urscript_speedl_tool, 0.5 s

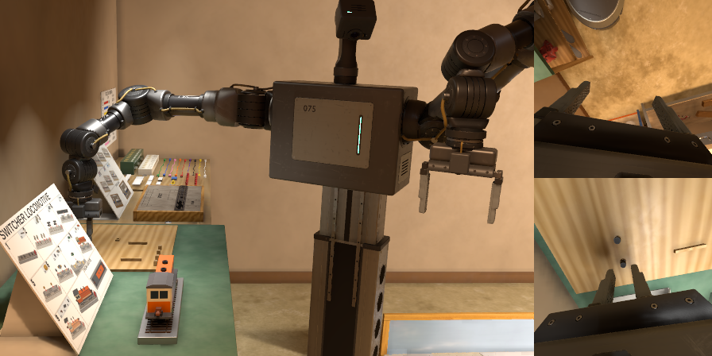R -518 532 1533, 0 100 0, 99 0 10, 29. L 361 256 981, 0 100 0, 89 0 -45, 110. Base. Camera 605, 1 21 98, 100 -4 0

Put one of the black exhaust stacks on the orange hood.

speedl(in_tool([0.001, 0.000, 0.013, 0.00, 0.00, 0.00]), a=5) # right
rq_move(188) # right
speedl(in_tool([0.000, 0.000, 0.000, 0.00, 0.00, 0.00]), a=5) # left
rq_move(0) # left
set_base([0.000, 0.000, 0.000])
